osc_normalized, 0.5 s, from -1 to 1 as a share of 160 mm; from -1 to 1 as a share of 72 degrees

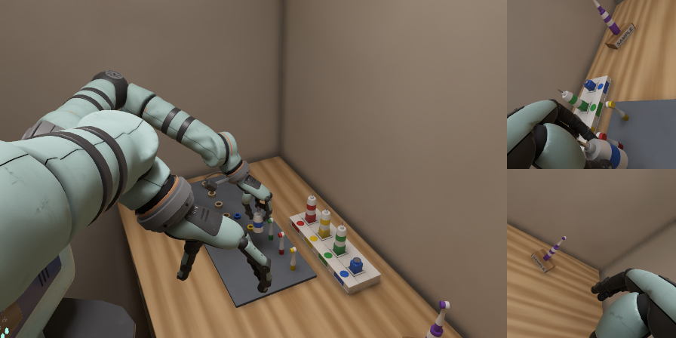R 342 33 1205, 0 0 -100, 100 0 0, 81, tips 13 -10 103, 18 89 104, 3 90 105. L 342 476 935, -1 0 -100, -99 11 1, 10, tips 13 -23 104, 13 -56 105, 5 -37 54. Base. Camera 423 -310 1586, -10 84 -54, 99 10 -2

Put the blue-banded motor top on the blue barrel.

[0.000, 0.000, 0.000, 0.000, 0.000, 0.000, -1.00, 0.000, 0.000, 0.000, 0.000, 0.000, 0.000, 0.000, 0.000, 0.000, 0.378, -0.083, 0.023, 0.005, -0.001, 0.285, 1.00, 0.000, 0.000, 0.000, 0.000, 0.000, 0.000, 0.000, 0.000, 0.000, 0.000, 0.000, 0.000]
